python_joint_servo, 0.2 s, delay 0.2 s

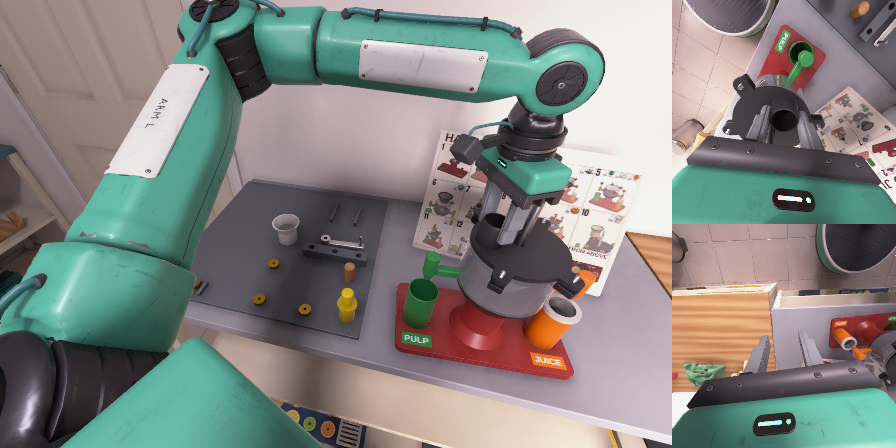R joints 119 60 -92 95 -73 111 -172, 544 -391 362, 0 0 -100, -50 87 0, 43. L joints 117 27 -100 102 113 -85 28, 539 59 275, 4 -5 -100, 70 72 0, 40. Torso joints 545. Base. Head 36 40. Camera 122 49 566, 62 45 -64, 59 -81 0
right.servo_j([2.082, 1.047, -1.611, 1.659, -1.267, 1.943, -2.996])
right.gripper.move(0.043)
left.servo_j([2.047, 0.477, -1.748, 1.778, 1.964, -1.478, 0.486])
left.gripper.move(0.040)
torso.move(0.545)
base.move(0.000, 0.000, 0.000)
head.move(0.630, 0.698)

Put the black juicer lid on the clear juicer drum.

right.servo_j([2.084, 1.047, -1.610, 1.660, -1.266, 1.945, -2.995])
left.servo_j([2.068, 0.469, -1.755, 1.764, 1.987, -1.492, 0.476])
left.gripper.move(0.031)
head.move(0.629, 0.698)
